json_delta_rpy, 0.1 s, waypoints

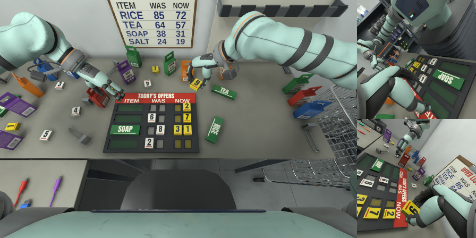R 458 -60 149, -9 7 -99, 56 83 0, 24, tips 13 19 105, 18 55 105, 3 56 106. L 413 228 135, -1 -4 -100, 30 95 -4, 56, tips 13 -5 105, 18 -73 105, 3 -74 105. Base. Head 0 54. Camera 142 1 503, 45 0 -89, 0 -100 0

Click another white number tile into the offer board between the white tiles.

{"right": {"position": {"x": -147.5, "y": 25.3, "z": -74.7}, "rotation": {"roll": 0.4, "pitch": 0.7, "yaw": 29.7}, "grip": 0.13, "thumb": {"thumb_x": 1.9, "thumb_y": 23.2, "thumb_z": -6.9}, "index": {"index_x": -0.6, "index_y": -14.9, "index_z": -5.0}, "middle": {"middle_x": 0.3, "middle_y": -8.7, "middle_z": -3.0}}, "left": {"position": {"x": 70.3, "y": 148.2, "z": -1.8}, "rotation": {"roll": 1.2, "pitch": -0.5, "yaw": 48.4}, "grip": 0.70, "thumb": {"thumb_x": 0.2, "thumb_y": -0.1, "thumb_z": 0.0}, "index": {"index_x": 0.0, "index_y": -0.2, "index_z": 0.0}, "middle": {"middle_x": 0.0, "middle_y": -0.2, "middle_z": 0.0}}, "base": {"forward": 0.1, "left": 0.1, "turn_left": 0.0}, "head": {"pan": 0.2, "tilt": -0.1}}
